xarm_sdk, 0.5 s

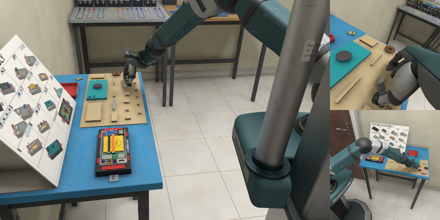R 543 552 28, -13 38 -91, 95 31 0, 22, tips 16 21 106, 17 73 107, 7 43 74. Base. Camera -491 379 542, 85 1 -53, 2 -100 3
arm.set_servo_cartesian([543.1, 552.1, 28.2, -179.9, -23.8, 108.0])
arm.set_gripper_position(195)
arm.move_thumb(16.5, 21.1, 106.4)
arm.move_index(16.5, 72.8, 107.3)
arm.move_middle(6.6, 43.4, 74.2)
base.move(0.0, 0.0, 0.0)

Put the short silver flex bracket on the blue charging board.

arm.set_servo_cartesian([547.9, 556.4, 7.0, -179.9, -23.9, 108.0])
arm.move_thumb(16.8, 20.8, 106.4)
arm.move_index(16.2, 72.8, 107.2)
arm.move_middle(6.6, 43.2, 73.9)
